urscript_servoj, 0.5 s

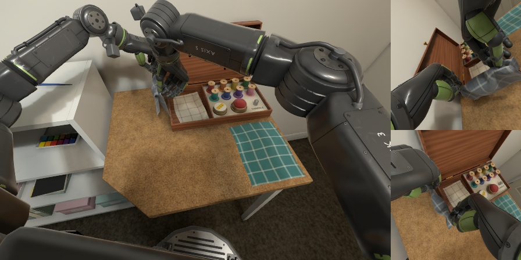R joints 98 -11 -87 60 -101 86 -66, 512 183 169, -17 45 -88, 77 -50 -40, 0, tips 18 44 122, 23 54 125, 6 46 125, -13 47 122, -28 49 109. L joints 83 49 -71 76 100 -60 -35, 613 243 168, 19 -4 -98, -56 82 -14, 0, tips 18 -48 120, 24 -56 126, 5 -38 121, -13 -47 122, -27 -49 109. Torso joints 333. Base. Head 9 52. Camera 98 14 514, 61 9 -79, 15 -99 0
servoj([1.7056, -0.1958, -1.5185, 1.0558, -1.7692, 1.4947, -1.1562]) # right
rq_move(255) # right
set_thumb([0.018, 0.044, 0.122]) # right
set_index([0.023, 0.054, 0.125]) # right
set_middle([0.006, 0.046, 0.125]) # right
set_ring([-0.013, 0.047, 0.122]) # right
set_little([-0.028, 0.049, 0.109]) # right
servoj([1.4488, 0.8606, -1.2377, 1.3313, 1.7427, -1.0458, -0.6193]) # left
rq_move(255) # left
set_thumb([0.018, -0.048, 0.120]) # left
set_index([0.024, -0.056, 0.126]) # left
set_middle([0.005, -0.038, 0.121]) # left
set_ring([-0.013, -0.047, 0.122]) # left
set_little([-0.027, -0.049, 0.109]) # left
set_torso([0.333])
set_base([0.000, 0.000, 0.0000])
set_head([0.1513, 0.9015])

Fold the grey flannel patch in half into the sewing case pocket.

servoj([1.6558, -0.1918, -1.5392, 1.0201, -1.7699, 1.4831, -1.1170]) # right
set_thumb([0.019, 0.066, 0.111]) # right
set_index([0.020, 0.038, 0.118]) # right
set_middle([0.005, 0.038, 0.121]) # right
set_ring([-0.013, 0.048, 0.122]) # right
set_little([-0.027, 0.050, 0.109]) # right
servoj([1.4023, 0.8007, -1.2368, 1.2756, 1.7344, -1.0096, -0.6805]) # left
set_thumb([0.019, -0.066, 0.110]) # left
set_index([0.020, -0.038, 0.118]) # left
set_middle([0.005, -0.038, 0.120]) # left
set_base([0.000, 0.000, 0.0003])
